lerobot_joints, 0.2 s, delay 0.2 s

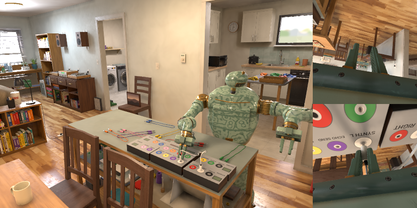R joints 81 16 -40 68 60 -103 65, 766 -195 93, 58 -4 -82, 9 100 2, 12. L joints 113 61 -84 95 94 -72 49, 688 336 207, 71 -12 -70, 17 99 1, 27. Torso joints 187. Base. Camera 1836 198 758, -85 -44 -28, -45 89 -3
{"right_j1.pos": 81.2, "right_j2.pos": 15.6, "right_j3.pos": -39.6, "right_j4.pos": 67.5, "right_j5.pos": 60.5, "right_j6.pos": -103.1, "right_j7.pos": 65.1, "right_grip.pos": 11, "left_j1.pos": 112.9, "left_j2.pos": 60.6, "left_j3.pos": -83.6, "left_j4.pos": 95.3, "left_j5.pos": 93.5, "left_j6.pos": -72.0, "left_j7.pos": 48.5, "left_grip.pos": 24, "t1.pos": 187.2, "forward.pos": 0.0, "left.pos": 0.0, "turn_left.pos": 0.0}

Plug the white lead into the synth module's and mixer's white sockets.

{"right_j1.pos": 79.8, "right_j2.pos": 15.5, "right_j3.pos": -40.3, "right_j4.pos": 65.9, "right_j5.pos": 58.3, "right_j6.pos": -99.0, "right_j7.pos": 63.3, "right_grip.pos": 0, "left_j1.pos": 112.9, "left_j2.pos": 60.3, "left_j3.pos": -83.6, "left_j4.pos": 94.9, "left_j5.pos": 93.6, "left_j6.pos": -71.9, "left_j7.pos": 48.4, "left_grip.pos": 24, "t1.pos": 186.7, "forward.pos": 0.0, "left.pos": 0.0, "turn_left.pos": 0.0}
